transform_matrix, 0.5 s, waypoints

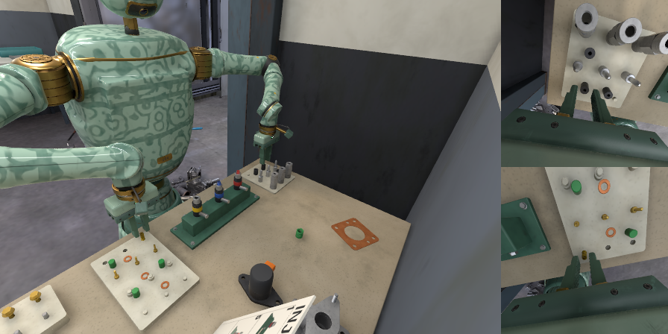R 348 -214 51, 0 0 -100, 0 -100 0, 19. L 369 314 54, 1 1 -100, 1 -100 -1, 27. Base. Camera 843 -406 543, -52 68 -52, 77 63 6
right matrix: 1.000 -0.002 -0.001 0.348 -0.002 -1.000 0.001 -0.214 -0.001 -0.001 -1.000 0.051; gripper: 0.019
left matrix: 1.000 0.008 0.006 0.369 0.008 -1.000 0.006 0.314 0.006 -0.006 -1.000 0.054; gripper: 0.027
base: 0.000 0.000 0.000

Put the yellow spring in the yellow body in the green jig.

right matrix: 1.000 0.000 -0.001 0.348 0.000 -1.000 0.000 -0.214 -0.001 0.000 -1.000 0.039
left matrix: 1.000 0.002 -0.001 0.369 0.002 -1.000 0.000 0.314 -0.001 0.000 -1.000 0.054
